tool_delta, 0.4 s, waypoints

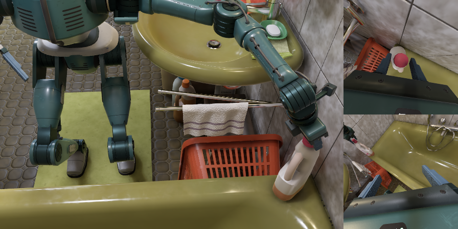R -379 505 559, 63 65 -42, -64 13 -76, 110. L 379 677 575, 46 87 16, 31 1 -95, 50. Camera 1444, 1 72 70, 100 -1 0

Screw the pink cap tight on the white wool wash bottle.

R500500500 L499499500511500480500
